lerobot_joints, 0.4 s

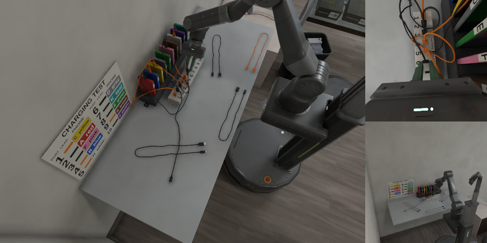R joints -1 49 75 35 61 -110, 603 67 69, 0 50 -86, 100 3 2, 15. Torso joints 485. Base. Camera 289 785 991, 20 -41 -89, -90 -44 0
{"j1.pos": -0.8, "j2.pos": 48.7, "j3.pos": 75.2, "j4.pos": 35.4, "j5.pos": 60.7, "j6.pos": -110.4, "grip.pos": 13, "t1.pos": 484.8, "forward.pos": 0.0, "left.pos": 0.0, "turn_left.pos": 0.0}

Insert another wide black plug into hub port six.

{"j1.pos": -0.8, "j2.pos": 49.7, "j3.pos": 75.0, "j4.pos": 35.7, "j5.pos": 60.0, "j6.pos": -111.0, "grip.pos": 0, "t1.pos": 484.8, "forward.pos": 0.2, "left.pos": -0.1, "turn_left.pos": 0.0}
